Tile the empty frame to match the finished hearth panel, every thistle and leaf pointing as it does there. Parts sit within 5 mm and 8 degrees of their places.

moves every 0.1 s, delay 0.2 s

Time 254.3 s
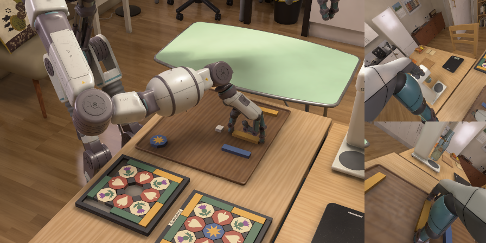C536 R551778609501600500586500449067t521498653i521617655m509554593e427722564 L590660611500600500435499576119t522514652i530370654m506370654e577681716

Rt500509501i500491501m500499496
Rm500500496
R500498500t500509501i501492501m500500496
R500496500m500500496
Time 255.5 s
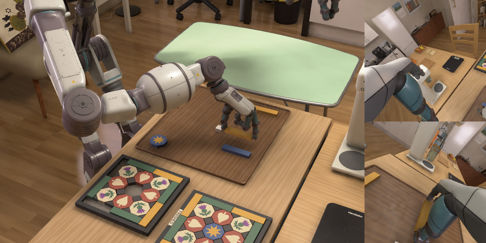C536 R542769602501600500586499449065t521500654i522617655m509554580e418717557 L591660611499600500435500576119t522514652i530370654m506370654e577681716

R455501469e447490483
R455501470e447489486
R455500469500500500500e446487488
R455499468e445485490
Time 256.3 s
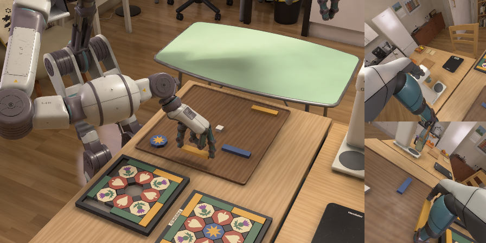C536 R505768578502600499587498450066t521500654i522617655m509556578e371708544 L590660611499600500435500576119t522514652i530370654m506370654e577681716

R455500469e448478503
R455499469e449476506
R455501470500500500500e450476508
R455500469e452475510
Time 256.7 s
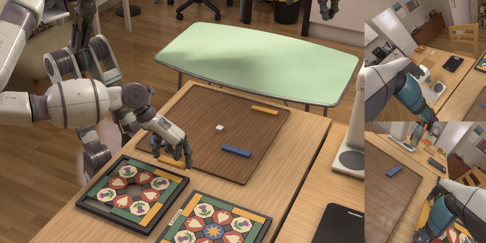C536 R484768563503600499587497451066t521500654i522617655m509556578e348699545 L590660611500600500435500576119t522514652i530370654m506370654e577681716

R455500469e454474512
R455499469t502509501i500492501
R455499469500500500500
R455500469500499500500
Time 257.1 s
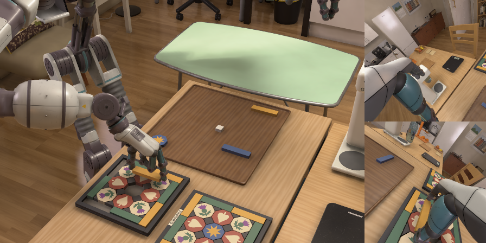C536 R464768550503600499587497451066t521500654i522617655m509556578e327689549 L590660611499600500435499576119t522514652i530370654m506370654e577681716

R455500469
R455501469
R459503472
R466504476t499509500
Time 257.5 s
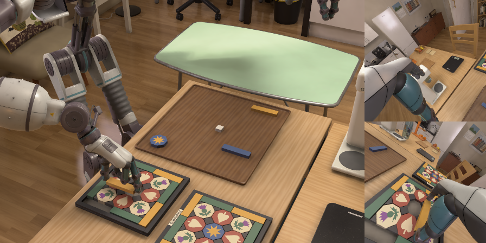C536 R445768536503600499588497452066t523500654i522617655m509556578e311678556 L590660611500600500435500576119t522514652i530370654m506370654e577681716

R477506484500500500500
R490506493
R498505499
hold
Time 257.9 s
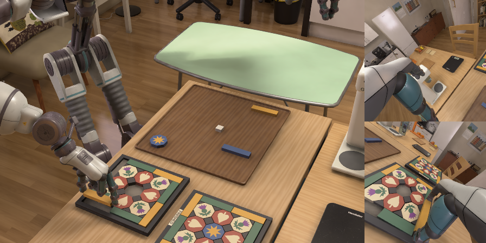C536 R430770526503600499588496452066t522500653i522617655m509556578e302672562 L590660611500600500435500576119t522514652i530370654m506370654e577681716

hold
hold
R500501501
R499502501499500499500
R499503501
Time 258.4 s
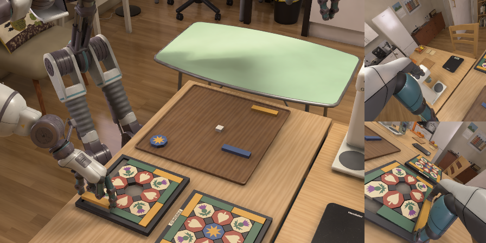C536 R430771526503600499588497452066t522500653i522617655m509556578e302672562 L590660611500600500435499576119t522514652i530370654m506370654e577681716

R500504500
R501505500
R500505500
R500503500
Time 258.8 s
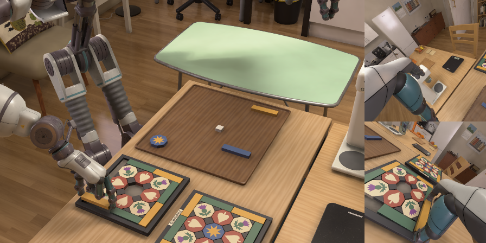C536 R429773526504600498588495452066t522500653i522617655m509556578e302672562 L590660611500600500435500576119t522514652i530370654m506370654e577681716

hold
hold
hold
Rt500504501i500496501
Rt499500500i500499500
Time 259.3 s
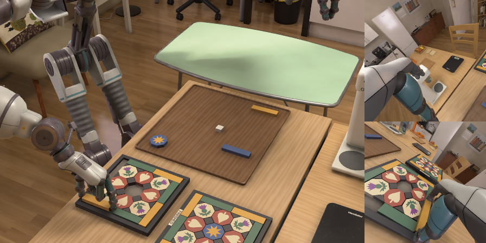C536 R430774526504600498588495452066t522500653i522617655m509556578e302673562 L590660611500600500435499576119t522514652i530370654m506370654e577681716

Rt500499500i500501500
hold
Rt500499500i500501500
Ri500501500
Rt500494500i500505500m500499506
